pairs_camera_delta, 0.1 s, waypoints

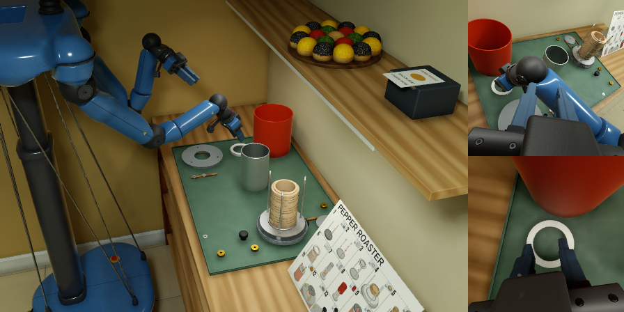R 20 -88 2075, 37 57 73, 60 45 -66, 36. L -161 -301 1878, 74 67 -2, -37 39 -84, 28. Base. Camera 1156, 1 -84 -55

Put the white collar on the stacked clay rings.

R: position x=-20 y=+0 z=+28 rotation rx=-0.4 ry=-0.5 rz=+0.5 | L: position x=+1 y=+0 z=+0 rotation rx=+0.4 ry=-0.1 rz=+0.6 | base forward=+0 left=+0 turn_left=+0.0
